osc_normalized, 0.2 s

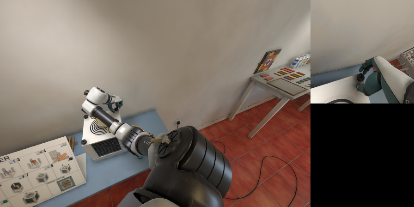R 521 -479 224, 0 0 -100, 4 -100 0, 33, tips 15 23 124, 24 71 125, 5 71 125, -10 41 59, -22 41 54. Base. Head -64 42. Camera 29 -80 795, 33 -67 -67, -90 -44 0

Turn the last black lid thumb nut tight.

[0.000, -0.003, -0.001, 0.002, 0.002, 0.174, 0.34, 0.000, 0.000, 0.000, -0.002, -0.008, 0.007, 0.006, -0.013, 0.002, 0.000, -0.002, 0.010, 0.003, -0.003, 0.008, 0.000, 0.000, 0.000, 0.000, 0.000]
